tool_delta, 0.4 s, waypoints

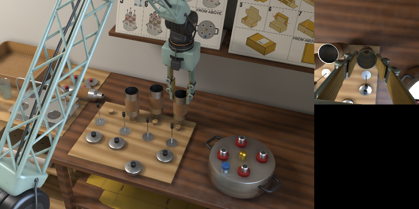R 89 981 1222, 3 100 6, 91 0 -42, 55. Camera 1145, 0 64 76, 100 0 0

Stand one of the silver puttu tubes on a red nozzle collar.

R493528447500500500487
